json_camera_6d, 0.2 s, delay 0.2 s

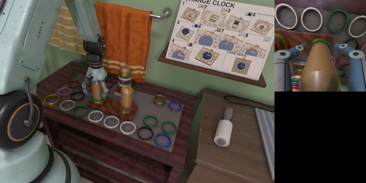R -199 0 874, -8 78 61, -70 -48 52, 85, tips 0 -50 147, 43 25 147, -44 25 147. Base. Camera 1411, 8 -78 -62
{"arm": {"position": [-0.199, 0.000, 0.874], "rotation": [-0.707, 0.387, -0.591, -0.702, -0.484, 0.523], "gripper": 0.085, "thumb": [0.000, -0.050, 0.147], "index": [0.043, 0.025, 0.147], "middle": [-0.044, 0.025, 0.147]}, "base": [0.000, 0.000, 0.000]}

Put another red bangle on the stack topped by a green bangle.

{"arm": {"position": [-0.196, -0.040, 0.842], "rotation": [-0.727, 0.373, -0.576, -0.681, -0.495, 0.539], "gripper": 0.086, "thumb": [0.000, -0.050, 0.147], "index": [0.044, 0.026, 0.147], "middle": [-0.044, 0.026, 0.147]}, "base": [0.000, 0.000, 0.000]}
